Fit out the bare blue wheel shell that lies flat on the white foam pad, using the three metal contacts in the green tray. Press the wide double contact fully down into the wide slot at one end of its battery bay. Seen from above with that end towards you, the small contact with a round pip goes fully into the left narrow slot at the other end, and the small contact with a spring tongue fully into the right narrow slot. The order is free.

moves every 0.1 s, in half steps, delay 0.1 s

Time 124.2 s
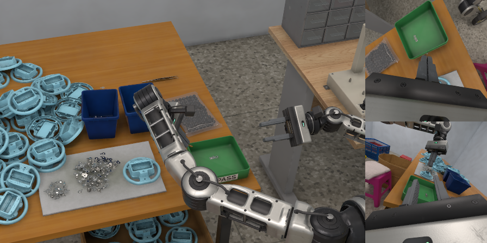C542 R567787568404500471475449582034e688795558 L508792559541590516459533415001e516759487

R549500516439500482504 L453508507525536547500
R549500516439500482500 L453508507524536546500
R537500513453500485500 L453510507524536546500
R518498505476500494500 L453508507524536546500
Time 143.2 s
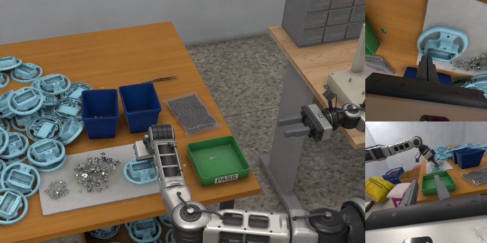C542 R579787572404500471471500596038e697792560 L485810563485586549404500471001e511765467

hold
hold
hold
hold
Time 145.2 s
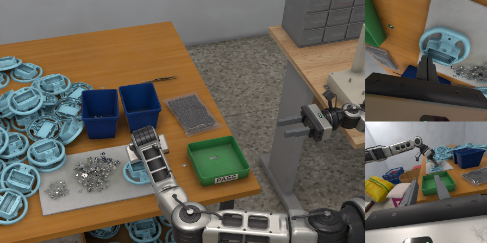C542 R579787572404500471471500596038e697792560 L484810563501585553406519472001e511766467

L504498502492500531500
L503498500493500525500
L500500500498500504500
L497502500505500482500
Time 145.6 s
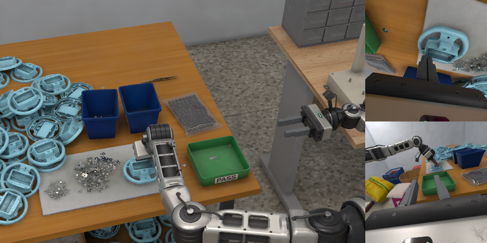C542 R579787572404500471471500596038e697792560 L485810563486586549404500471001e511766467

L494502500509500471500
L496500498508500472500
L499500498504500483500
L501500502502500496500
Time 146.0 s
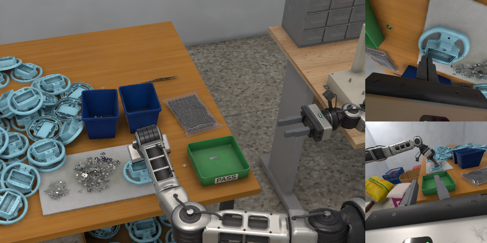C542 R579787572404500471471500596038e697792560 L484810563500585553406517471001e511767467

L501500502498500513500
L503500500493500525500
L504498502491500526500
L504498502494500521500
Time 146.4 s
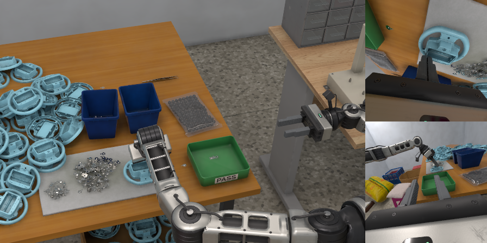C542 R579787572404500471471500596038e697792560 L484810563494586551405510471001e511766467

L501500502496500511500
L500502500498500504500
hold
hold
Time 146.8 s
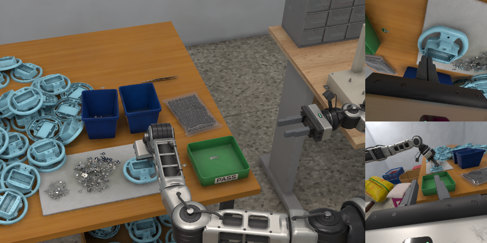C542 R579787572404500471471500596038e697792560 L485810563485586548404500471001e511766467

hold
hold
hold
L500502500
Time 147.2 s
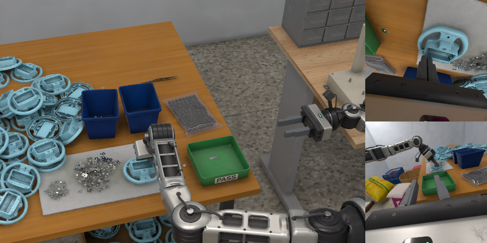C542 R579787572404500471471500596038e697792560 L485810563485586548404500471001e511766467

hold
hold
L502502499496500511500
L503502500494500521500e498488504
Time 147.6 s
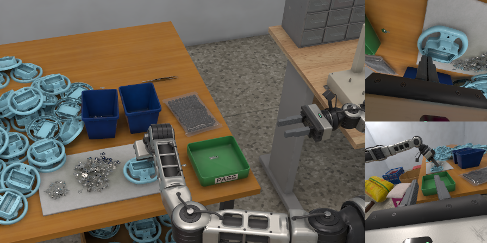C542 R579787572404500471471500596038e697792560 L485810563485586548404500471001e511766467

L504500502495500518500
L501500502
L499502498502500493500
L496502498506500479500
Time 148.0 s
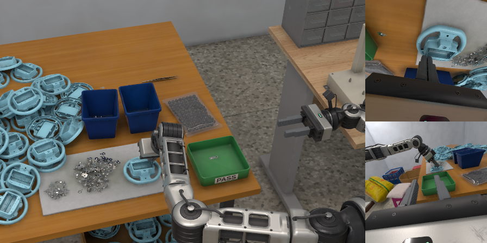C542 R579787572404500471471500596038e697792560 L485810563476586546405489471001e511764467

L496502498508500472500
L496500498508500469500
L496500498509500474500
L496500501505500482500
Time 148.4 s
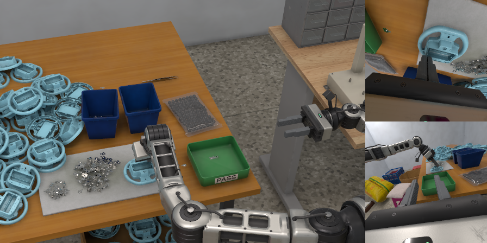C542 R579787572404500471471500596038e697792560 L485810563492586550405508471001e511765467

L498500501502500496500
L501500502498500507500
L503500500494500521500
L504500502491500529500
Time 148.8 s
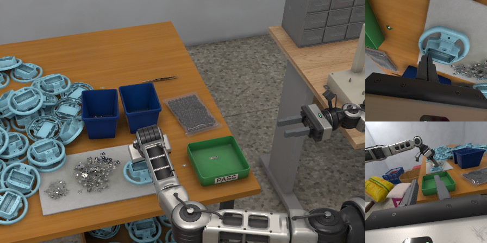C542 R579787572404500471471500596038e697792560 L484810563495586551405511471001e511765467

L504500502489500530500
L504500502491500526500
L503500500496500517500
L502502499498500504500
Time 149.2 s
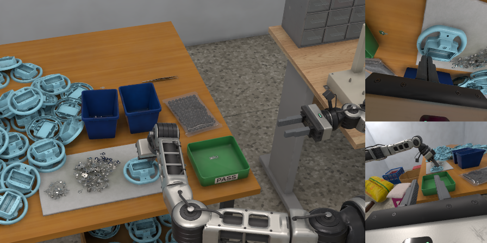C542 R579787572404500471471500596038e697792560 L485810563478586546405491471001e511765467

L499504498502500487500
L497502500507500478500
L497500500507500483500
hold
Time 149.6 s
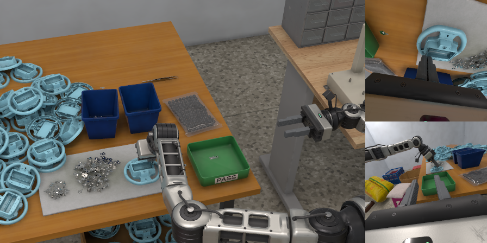C542 R579787572404500471471500596038e697792560 L485810563483586548404497471001e511765467

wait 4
L498498501
hold
hold
hold
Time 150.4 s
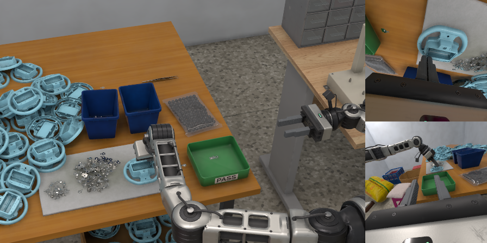C542 R579787572404500471471500596038e697792560 L485810563485586549404500471001e511765467

L499500498502500485500
L496500498508500472500
L496500498507500478500
hold
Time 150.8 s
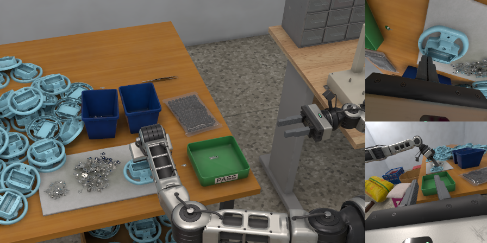C542 R579787572404500471471500596038e697792560 L484810563496586551405513471001e511766467

L503498500496500511500
L504500502491500526500
L504500502491500532500
L504500502492500528500
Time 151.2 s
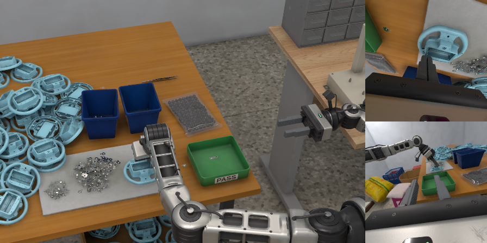C542 R579787572404500471471500596038e697792560 L485810563487586549404502471001e511765467

L500498500498500504500
L497498500506500479500
L496498498507500478500
L499498498504500489500
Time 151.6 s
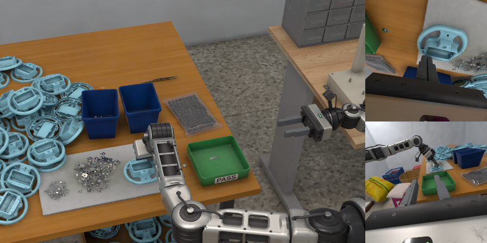C542 R579787572404500471471500596038e697792560 L484810563488586549404503471001e511765467

L500498500500500503500
L501498502496500511500
hold
hold
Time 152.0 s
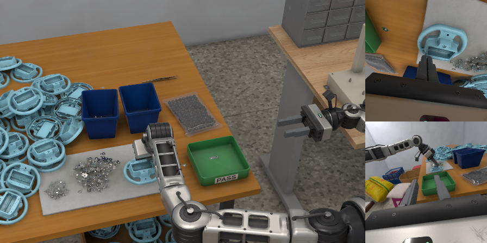C542 R579787572404500471471500596038e697792560 L485809563486586548404501471001e511765467

hold
L500520500
L500536500
L499522498
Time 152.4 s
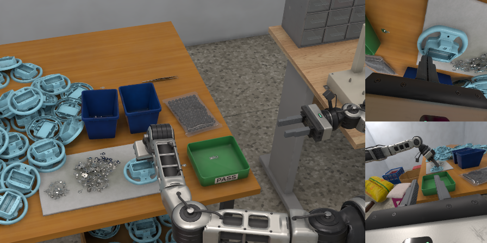C542 R579786572404500471471500596038e697792560 L485811563486586549404500471001e511766467

L499510498497500500500
L499506498
L499502498
Le498490504
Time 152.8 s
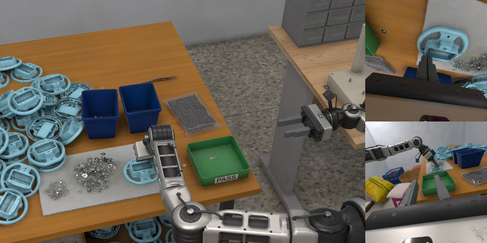C542 R579787572404500471471500596038e697792560 L485811563485586549404500471001e511766467

hold
hold
hold
hold
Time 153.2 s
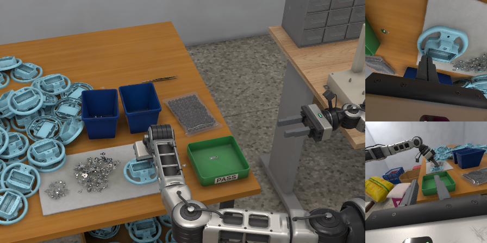C542 R579786572404500471471500596038e697792560 L485811563486586549404500471001e511765467

hold
hold
hold
hold
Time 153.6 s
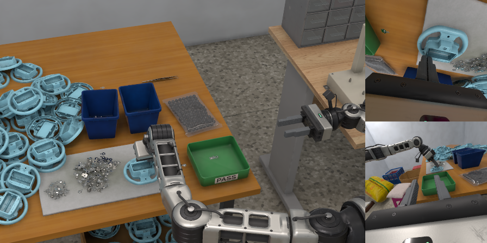C542 R579787572404500471471500596038e697792560 L485811563486586549404500471001e511765467

hold
hold
hold
hold
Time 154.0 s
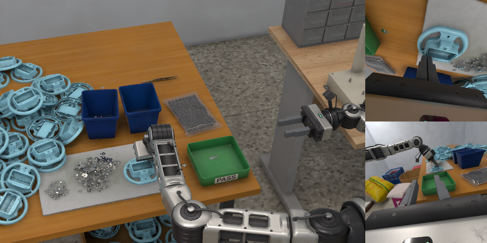C542 R579787572404500471471500596038e697792560 L485810563486586549404500471001e511765467

hold
hold
L499504498498500501512
hold
L500500500500500500500
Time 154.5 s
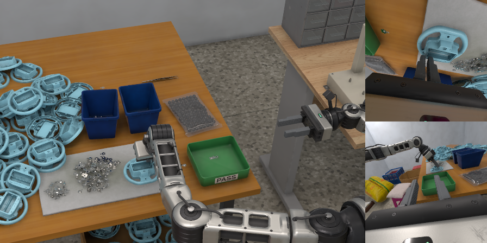C542 R579787572404500471471500596038e697792560 L485811563485586548404500471013e511765467

L498492501
L497484503
L498484504
hold
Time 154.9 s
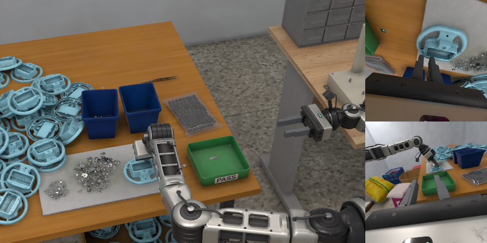C542 R579787572404500471471500596038e697792560 L484810563485586548404500471013e511764467

hold
L500500500500500500487
hold
hold
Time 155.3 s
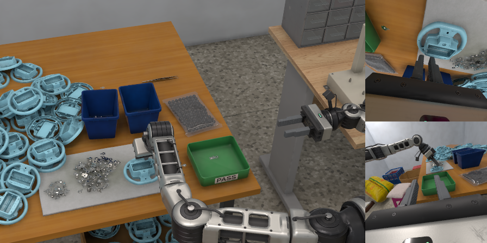C542 R579787572404500471471500596038e697792560 L484809563485586548404500471008e511764467

hold
hold
L502508499
L500516497
L499522498
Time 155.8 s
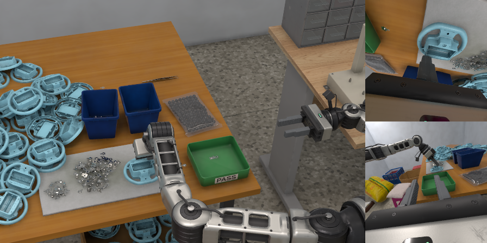C542 R579786572404500471471500596038e697792560 L484810563485586549404500471000e511764467

L499526498
L499528498
hold
hold
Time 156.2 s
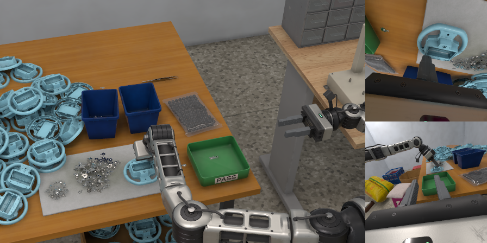C542 R579786572404500471471500596038e697792560 L484810563485585550404500471000e511765467

hold
hold
L499536496
L499542496
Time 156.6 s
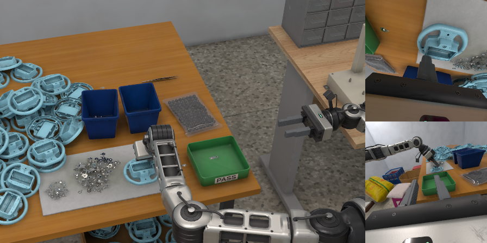C542 R579786572404500471471500596038e697792560 L484810563485585550404500471000e511765466

L500550494
L500558494
hold
hold
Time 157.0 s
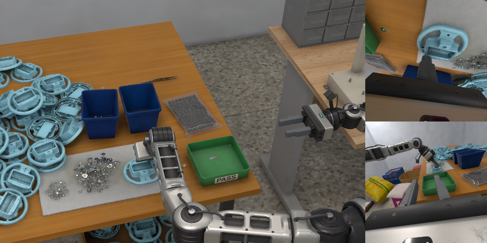C542 R579786571404499471471499596038e697792560 L484810563484584552404500471000e511765465

hold
hold
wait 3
L501566492
L501572492
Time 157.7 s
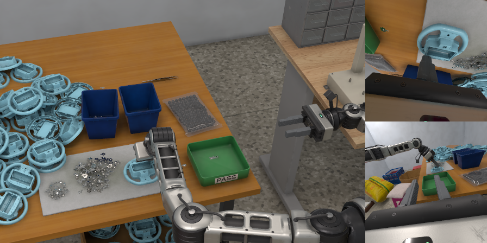C542 R579786571404499471471499596038e697792560 L484810563484584552404500471000e511765465

L501574492
hold
hold
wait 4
L500556494
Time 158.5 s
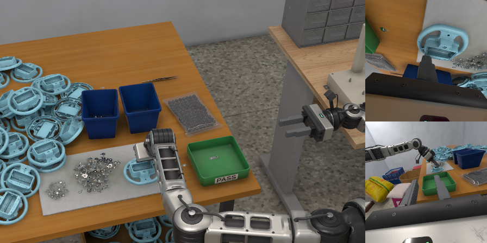C542 R579786571404499471471499596038e697792560 L484810563484583554404500471000e511765465

L499538496
L499520498
L497504500
L497492500
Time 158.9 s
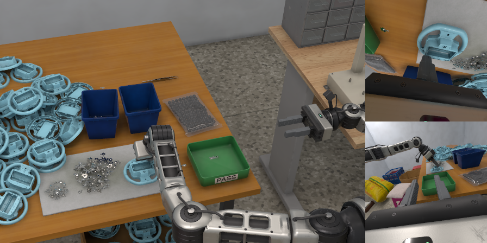C542 R579787572404500471471500596038e697792560 L484810563485586549404500471000e511765467

L497486500
L501488502
L501496502
hold
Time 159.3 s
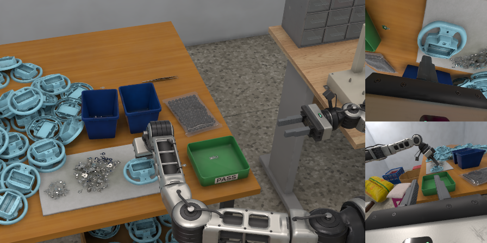C542 R579786572404500471471500596038e697792560 L484808563485586548404500471000e511765467

hold
hold
hold
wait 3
L500510500
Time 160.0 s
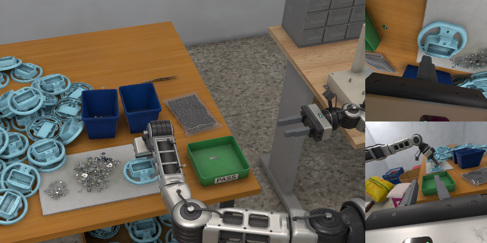C542 R579786572404500471471500596038e697792560 L484808563485586548404500471000e511764467

L500518500
L499526498
L500530497
L502542496
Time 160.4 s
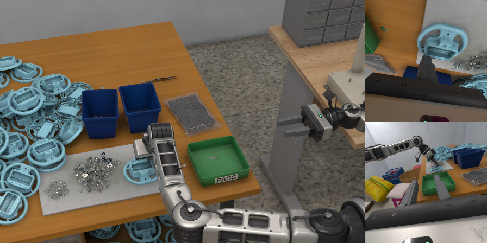C542 R579786572404500471471500596038e697792560 L484810563485586549404500471000e511765467

L502552493
L503554492
L502554490
L502554487
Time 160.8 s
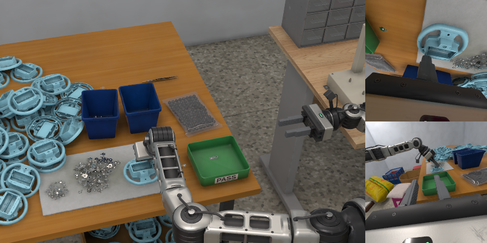C542 R579786572404499471471499596038e697792560 L484810563484584552404500471000e511766465

L504556486
hold
hold
hold
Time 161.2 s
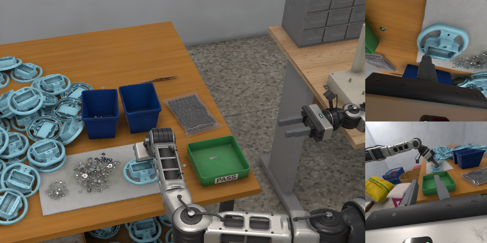C542 R579786572404499471471500596038e697792560 L484810563483583553404500471000e511766465

L504556483
hold
L505556482
hold
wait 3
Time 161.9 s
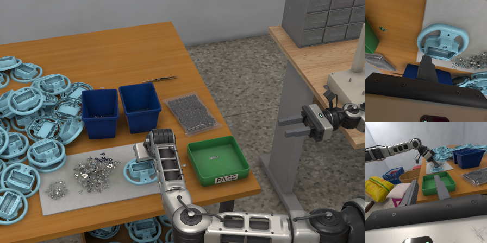C542 R579786572404499471471500596038e697792560 L484810563483583554404500471000e511766464

L504556486
L502556490
L500556497
L498556501
hold
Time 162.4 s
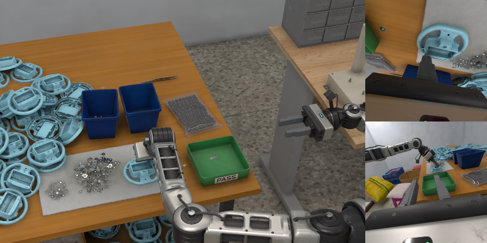C542 R579786571404499471471499596038e697792560 L484810563484584552404500471000e511766466

hold
hold
L498554504
hold
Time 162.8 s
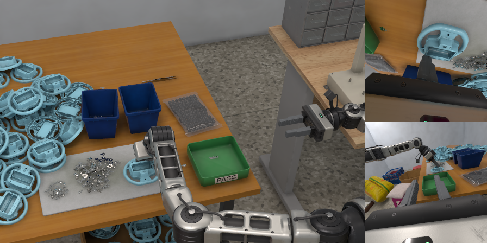C542 R579786571404499471471499596038e697792560 L484810563484584551404500471000e511766466

hold
L497554505
hold
hold
hold
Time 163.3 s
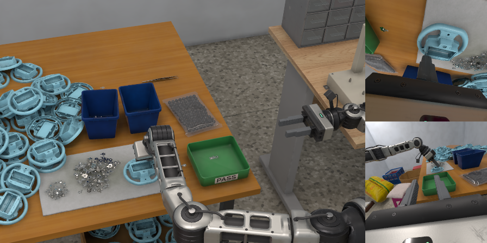C542 R579786571404499471471499596038e697792560 L484810563485585551404500471000e511766467

L498542504
L500528503
L500516500
L500502500
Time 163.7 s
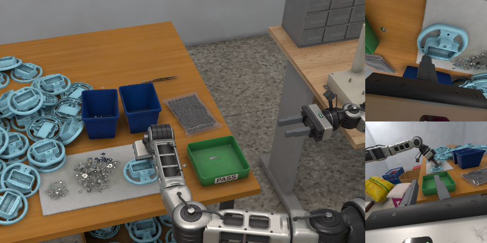C542 R579786572404500471471500596038e697792560 L484810563485586549404500471000e511766467

L499494498
L499486498
L500486500
hold
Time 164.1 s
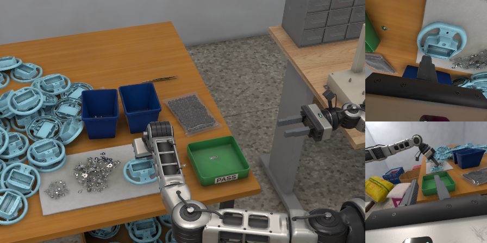C542 R579786572404500471471500596038e697792560 L484808563485586548404500471000e511765467

hold
hold
hold
hold
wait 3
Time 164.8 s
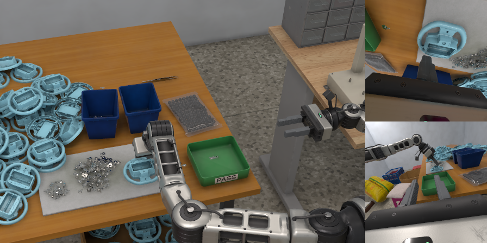C542 R579786572404500471471500596038e697792560 L484808563485586548404500471000e511765467

L501510502
L501520502
L503526500
L503530497e499500498
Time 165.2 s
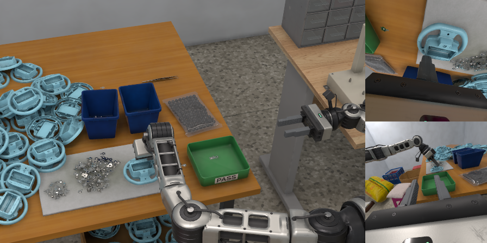C542 R579786572404500471471500596038e697792560 L484810564485586549404500471000e511765468

L505542496
L506552495
L506554495
L506556495
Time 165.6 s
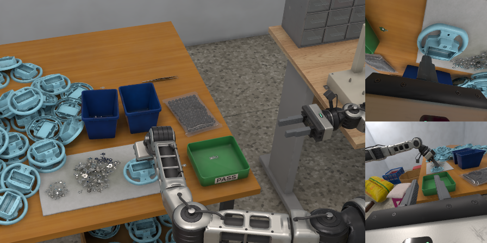C542 R579786571404499471471499596038e697792560 L484810563483584552404499471000e511765466

hold
hold
L507556496
L509556495
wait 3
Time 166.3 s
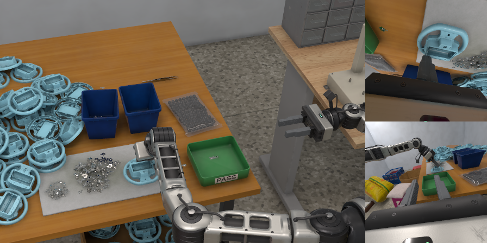C542 R579786572404499471471499596038e697792560 L484810563483584552404499470000e511765465

L510556496
L513556497
hold
hold
hold
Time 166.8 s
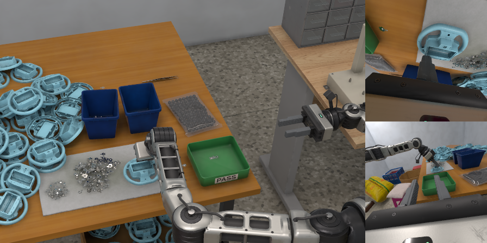C542 R579786571404499471471499596038e697792560 L484810563482583552405498470000e511765465

L514556498
L517556498
hold
hold
hold
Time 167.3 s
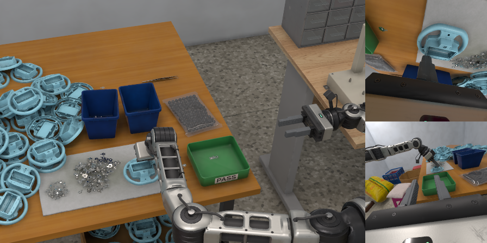C542 R579786571404499471471499596038e697792560 L484810563482583552405498470000e511765465

L512556495
L506556495
L499556493
L495556491
